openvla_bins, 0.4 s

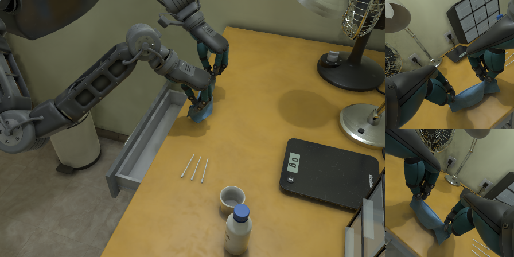R 14 -74 898, 10 64 76, 98 6 -19, 0, tips 15 39 125, 21 52 126, 4 50 125, -13 47 121. L 55 -154 956, 5 79 61, -88 -25 40, 0, tips 16 -41 125, 22 -52 126, 3 -49 126, -12 -47 122. Base. Camera 1561, 0 -70 -71

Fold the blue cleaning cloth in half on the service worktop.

130 129 128 135 109 147 0 128 128 128 128 128 128 128 128 128 128 128 128 129 129 128 139 109 147 0 128 128 128 128 128 128 128 128 128 128 128 128 128 128 128
